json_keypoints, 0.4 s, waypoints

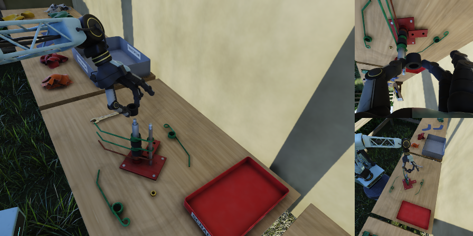R 615 329 246, 40 -28 -87, 69 72 8, 35, tips 0 -31 175, 30 97 175, 0 28 177, -30 96 176. Base. Camera 534 -294 716, 30 71 -64, 94 -33 9
{"arm": {"points": [567.3, 362.9, 350.5, 595.7, 309.1, 243.5, 634.0, 348.8, 248.0], "thumb": [0.0, -30.9, 175.3], "index": [30.3, 97.5, 175.2], "middle": [0.0, 27.7, 177.3], "ring": [-30.3, 96.3, 175.6]}, "base": [0.0, 0.0, 0.000]}

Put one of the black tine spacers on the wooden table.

{"arm": {"points": [575.5, 442.6, 265.5, 600.6, 389.1, 159.1, 633.1, 413.4, 162.3], "thumb": [0.0, -10.0, 168.3], "index": [30.3, 94.5, 176.2], "middle": [0.0, -3.3, 165.3], "ring": [-30.3, 94.3, 176.6]}}
